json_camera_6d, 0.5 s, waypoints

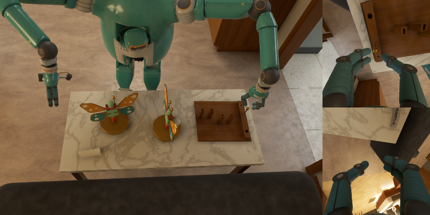R -476 -32 1107, -15 81 57, 35 58 -73, 34, tips 0 -26 145, 12 25 147, -12 25 147. L 445 -14 1255, -5 50 87, -97 -22 7, 24, tips 0 21 146, 12 -20 147, -12 -20 147. Base. Camera 1193, 6 -50 -86
{"right": {"position": [-0.476, -0.032, 1.107], "rotation": [0.922, -0.089, 0.376, 0.354, 0.582, -0.732], "gripper": 0.034, "thumb": [0.000, -0.026, 0.145], "index": [0.012, 0.025, 0.147], "middle": [-0.012, 0.025, 0.147]}, "left": {"position": [0.445, -0.014, 1.255], "rotation": [-0.222, 0.840, -0.495, -0.974, -0.218, 0.066], "gripper": 0.024, "thumb": [0.000, 0.021, 0.146], "index": [0.012, -0.020, 0.147], "middle": [-0.012, -0.020, 0.147]}, "base": [0.000, 0.000, 0.000]}

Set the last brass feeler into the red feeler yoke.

{"right": {"position": [-0.475, -0.031, 1.107], "rotation": [0.923, -0.090, 0.375, 0.354, 0.583, -0.731], "gripper": 0.034, "thumb": [0.000, -0.026, 0.145], "index": [0.012, 0.026, 0.147], "middle": [-0.012, 0.025, 0.147]}, "left": {"position": [0.443, 0.002, 1.282], "rotation": [-0.222, 0.842, -0.492, -0.973, -0.222, 0.059], "gripper": 0.006, "thumb": [0.000, 0.012, 0.145], "index": [0.012, -0.009, 0.147], "middle": [-0.012, -0.009, 0.147]}, "base": [0.000, 0.000, 0.000]}
